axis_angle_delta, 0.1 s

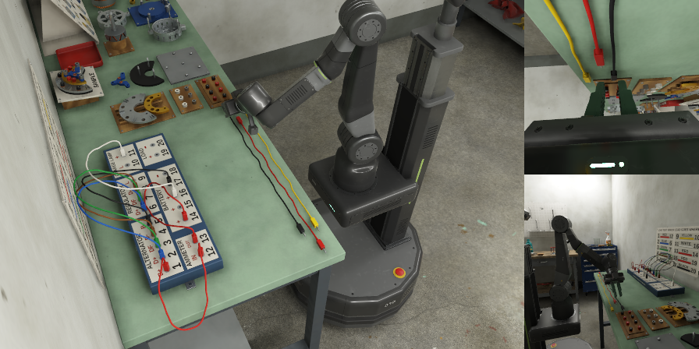R 386 -258 53, 3 -71 -71, 100 5 0, 19. Base. Camera 826 958 1146, -27 -62 -74, -91 42 -1

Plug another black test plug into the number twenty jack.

position: 0.1 -0.6 -0.2; rotation: 0.12 -0.12 0.99 0.2
base: 0.0 0.0 0.0
